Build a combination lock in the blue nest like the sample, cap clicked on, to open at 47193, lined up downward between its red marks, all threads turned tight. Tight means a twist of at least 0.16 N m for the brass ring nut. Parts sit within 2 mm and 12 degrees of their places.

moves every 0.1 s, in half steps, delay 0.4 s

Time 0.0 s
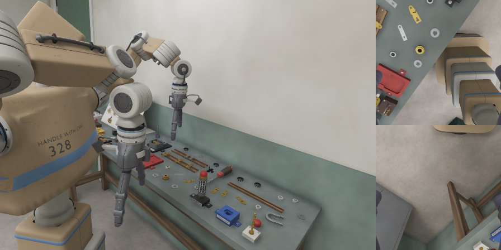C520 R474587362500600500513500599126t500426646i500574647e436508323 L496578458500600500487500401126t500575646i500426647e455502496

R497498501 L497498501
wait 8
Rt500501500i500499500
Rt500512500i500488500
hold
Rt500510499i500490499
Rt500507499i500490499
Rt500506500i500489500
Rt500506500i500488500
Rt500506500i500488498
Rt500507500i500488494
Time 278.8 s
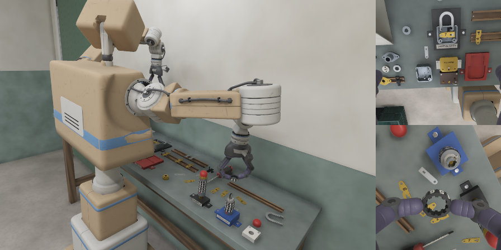C520 R550610426500600500402500481026t500476629i500519630e543528375 L460563563500600500572500430126t500575646i500426647e405492557

hold
hold
hold
hold
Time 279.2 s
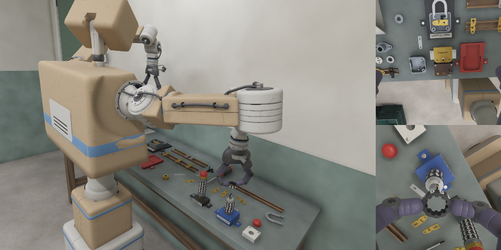C520 R546609414500600501402500481026t500476629i500519630e540529365 L456562551500600500571500430126t500575646i500426647e403492547

hold
hold
hold
R499500504
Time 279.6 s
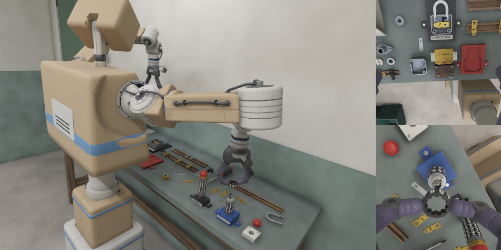C520 R547609416500600500402500481026t500476629i500519630e540528365 L457563554500600500572500430126t500575646i500426647e403492547

R500504506
hold
hold
hold
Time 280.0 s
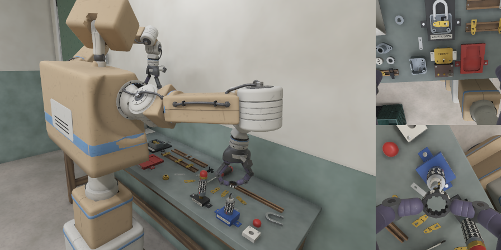C520 R547610416500600500402500481026t500476629i500519630e540528365 L457563553500600500572500430126t500575646i500426647e403492547

hold
Rt500503499i500494497
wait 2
R498514501493498504500
R498532501486498510500
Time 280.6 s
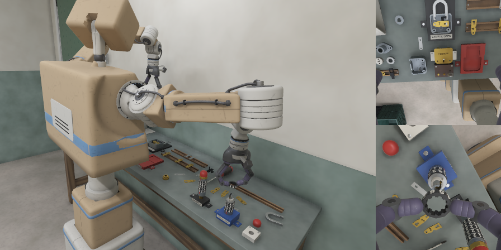C520 R547610417500600501402500481026t500476629i500519630e540528366 L457563553500600500572500430126t500575646i500426647e403492547

R501542504485498514500
R501544504485498514500
R498536501490498509500
R498524499495498503500e511514526
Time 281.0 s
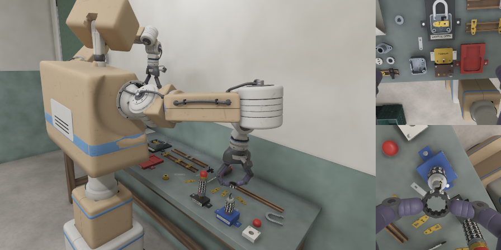C520 R547612417499600498402498481026t500476630i500519630e541527368 L457563553500600500572500430126t500575646i500426647e403492547

R498510499498500501500e506510513
Re503508503
R496496499 L496498499
R493496498
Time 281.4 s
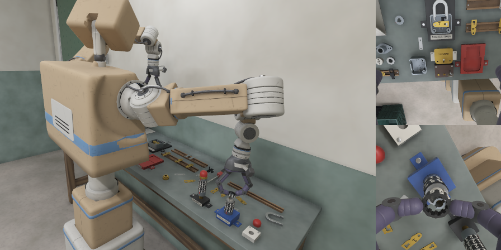C520 R547621417489599488403487480026t500476630i500519630e546526380 L457563553500600500572500430126t500575646i500426647e403492547

R493498496
hold
R495500497
R498500499
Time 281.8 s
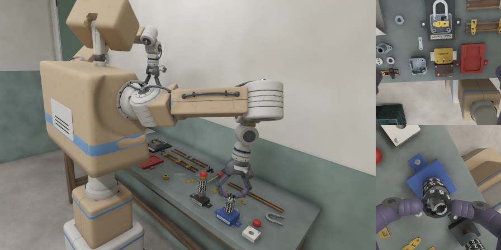C520 R547623417489598487403486480026t500476630i500519630e546528380 L457562553500600500572500430126t500575646i500426647e403492547

R498500501
R498500501
R498500501
hold
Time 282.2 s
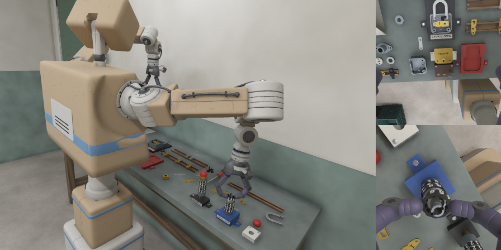C520 R547623416489598487403486480026t500476630i500519630e546528380 L457563553500600500572500430126t500575646i500426647e403492547

hold
hold
R496498499511502480500
R496500499522504465500
